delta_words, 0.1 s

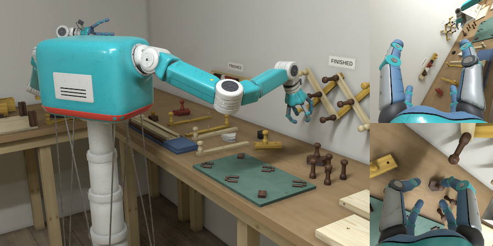R 442 491 1691, 37 90 23, 34 10 -94, 56, tips 0 -36 123, 33 0 123, 0 33 123, -33 0 123. L -379 202 2188, 98 7 -17, -17 -1 -98, 126, tips 0 73 123, 73 0 123, 0 -73 123, -73 0 123. Base. Camera 1519, -1 29 96, 100 3 0

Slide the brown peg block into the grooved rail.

R right 32 down 39 near 23 tipnear 4 cw 11 tipright 4 open 6t500499500i505500500m500505500r495500500 L right 0
